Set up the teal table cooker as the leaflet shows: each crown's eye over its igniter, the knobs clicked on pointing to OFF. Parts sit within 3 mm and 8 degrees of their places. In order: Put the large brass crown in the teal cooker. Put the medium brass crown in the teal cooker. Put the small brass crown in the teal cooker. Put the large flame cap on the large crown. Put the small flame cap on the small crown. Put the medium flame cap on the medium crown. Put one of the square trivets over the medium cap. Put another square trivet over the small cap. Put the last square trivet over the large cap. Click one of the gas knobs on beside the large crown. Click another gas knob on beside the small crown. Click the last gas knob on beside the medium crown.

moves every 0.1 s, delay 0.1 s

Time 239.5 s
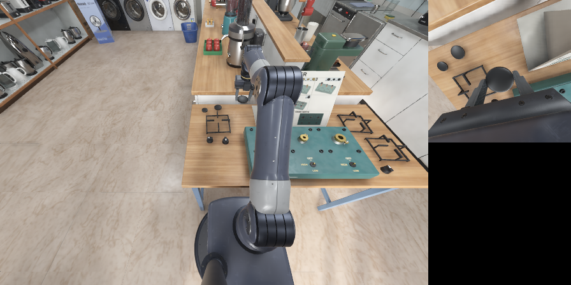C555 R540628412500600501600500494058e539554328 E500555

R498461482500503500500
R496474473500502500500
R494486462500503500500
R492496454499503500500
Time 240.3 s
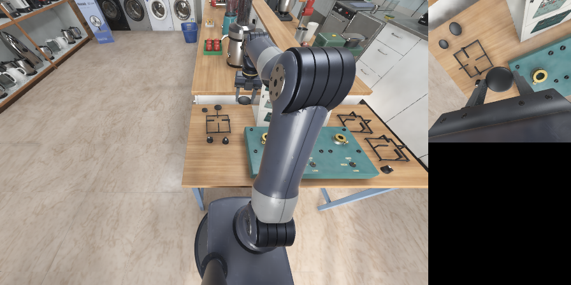C555 R536612383500600501599500485058e538534300 E500555

R513511454499503500500
R523511462500503500500
R535512471500503500500
R543512481499503500500
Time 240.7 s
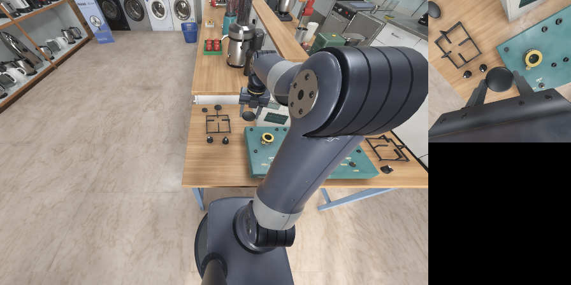C555 R541617363500600501598500480058e539528284 E500555

R548514488499503500500
R548515492500502500500
R540518495500502499500
R526520496500502499500
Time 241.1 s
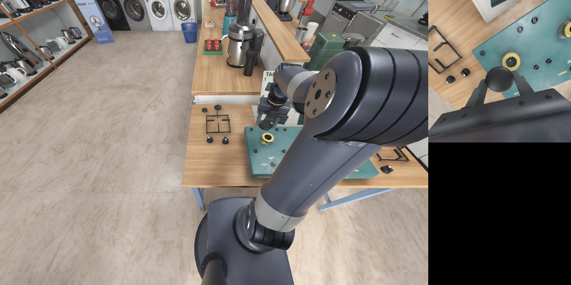C555 R560624357499600500597501476058e544528283 E500555

R512522498
R504522500
R501517500
R500510500
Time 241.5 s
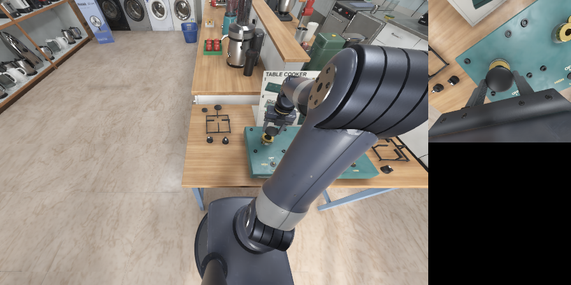C555 R567633356500600500597500475058e547529287 E500555

R500504500
R500501499
R500500499
hold
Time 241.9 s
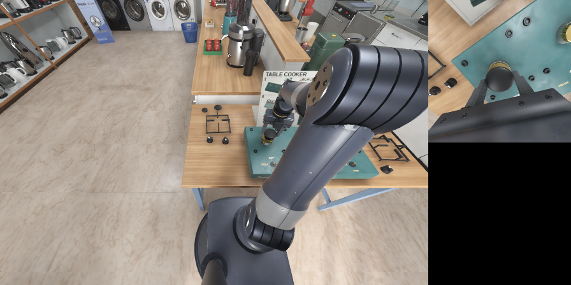C555 R567637356500600500597500475058e547530289 E500555

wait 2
R500505499
R500511499
R500512500
R500510500
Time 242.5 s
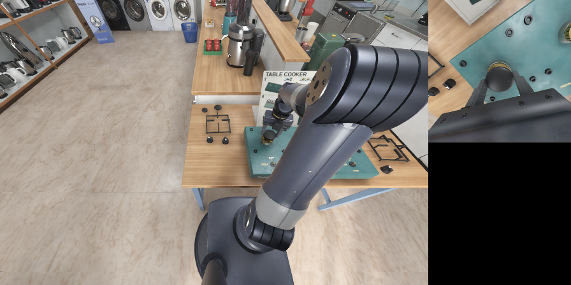C555 R567639356500600500597500475058e547530290 E500555

R500508500500501500500
R500507499
hold
hold
